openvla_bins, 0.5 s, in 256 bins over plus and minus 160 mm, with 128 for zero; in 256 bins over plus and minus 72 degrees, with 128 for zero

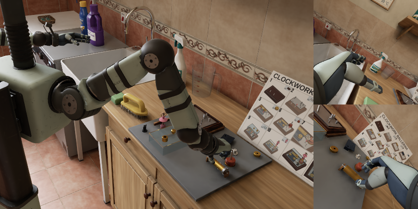R 214 187 1055, 10 75 65, 84 -42 35, 31, tips 13 17 105, 20 61 105, 5 61 105, -9 34 55. L -355 -307 1460, 93 32 -19, -33 47 -82, 81, tips 13 10 103, 18 -89 104, 3 -89 105, -11 -90 102. Base. Camera 761, 3 -86 -51

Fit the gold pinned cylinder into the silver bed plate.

128 129 129 128 128 128 98 128 128 128 128 128 128 128 128 128 128 128 128 128 128 129 128 128 128 255 128 128 128 128 128 128 128 128 128 128 128 128 128 128 128
